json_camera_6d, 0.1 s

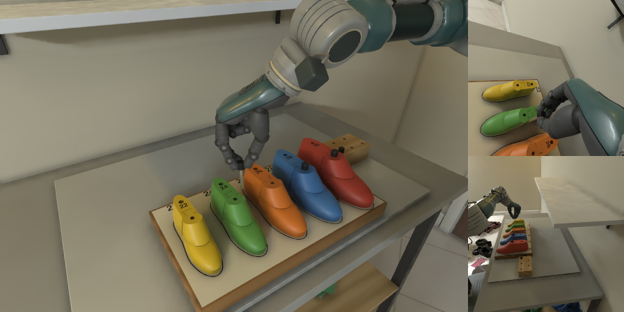R 12 6 462, 1 84 54, -98 -10 17, 4, tips 16 37 124, 24 57 126, 6 53 125, -10 43 56, -22 42 51. Base. Camera 1226, -1 -84 -54
{"arm": {"position": [0.012, 0.006, 0.462], "rotation": [-0.191, 0.531, -0.825, -0.981, -0.095, 0.166], "gripper": 0.004, "thumb": [0.016, 0.037, 0.124], "index": [0.024, 0.057, 0.126], "middle": [0.006, 0.053, 0.125], "ring": [-0.010, 0.043, 0.056], "little": [-0.022, 0.042, 0.051]}, "base": [0.000, 0.000, 0.000]}

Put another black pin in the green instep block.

{"arm": {"position": [0.002, 0.018, 0.454], "rotation": [-0.157, 0.533, -0.831, -0.988, -0.077, 0.138], "gripper": 0.000, "thumb": [0.017, 0.052, 0.118], "index": [0.021, 0.045, 0.122], "middle": [0.006, 0.047, 0.122], "ring": [-0.010, 0.043, 0.056], "little": [-0.021, 0.041, 0.052]}, "base": [0.000, 0.000, 0.000]}
